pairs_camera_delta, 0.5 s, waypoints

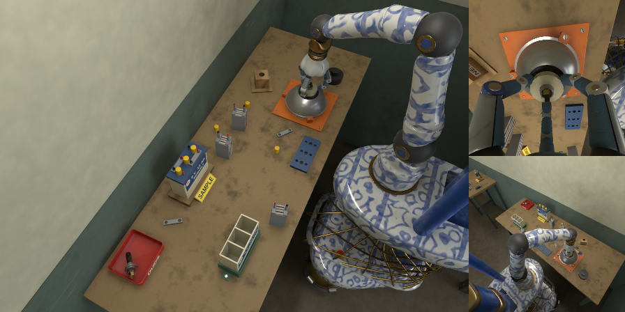R 262 -240 1264, 1 53 85, 46 75 -47, 50, tips 0 -33 146, 28 16 147, -29 16 147. Base. Camera 1043, -2 -53 -85

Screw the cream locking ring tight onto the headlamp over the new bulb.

position x=-1 y=+1 z=+0 rotation rx=+0.1 ry=+4.0 rz=+6.4 grip=-18 thumb thumb_x=+0 thumb_y=+23 thumb_z=-11 index index_x=-29 index_y=-17 index_z=-17 middle middle_x=+31 middle_y=-17 middle_z=-17 | base forward=+0 left=+0 turn_left=+0.0
